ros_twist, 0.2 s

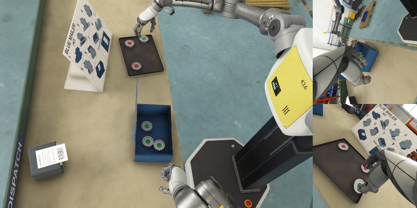R 555 -635 89, -1 0 -100, 92 40 0, 64, tips 12 11 134, 26 91 135, 7 91 135, -11 43 71. L 553 217 151, 44 -17 -88, 36 93 0, 36, tips 14 -25 134, 25 -77 136, 7 -77 135, -10 -43 72. Base. Camera 725 492 1141, -15 -52 -84, -99 10 11

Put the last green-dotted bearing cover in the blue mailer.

right_twist: {linear: {x: -0.001, y: -0.100, z: -0.056}, angular: {x: 0.03, y: -0.02, z: -0.22}}
right_gripper: {position: 0.064}
right_thumb: {thumb_x: 0.000, thumb_y: 0.000, thumb_z: 0.000}
right_index: {index_x: 0.000, index_y: 0.000, index_z: 0.000}
right_middle: {middle_x: 0.000, middle_y: 0.000, middle_z: 0.000}
right_ring: {ring_x: 0.000, ring_y: 0.000, ring_z: 0.000}
left_twist: {linear: {x: 0.000, y: -0.002, z: 0.000}, angular: {x: 0.00, y: 0.00, z: 0.00}}
left_gripper: {position: 0.036}
left_thumb: {thumb_x: 0.000, thumb_y: 0.000, thumb_z: 0.000}
left_index: {index_x: 0.000, index_y: 0.000, index_z: 0.000}
left_middle: {middle_x: 0.000, middle_y: 0.000, middle_z: 0.000}
left_ring: {ring_x: 0.000, ring_y: 0.000, ring_z: 0.000}
cmd_vel: {linear: {x: 0.000, y: 0.000}, angular: {z: 0.00}}
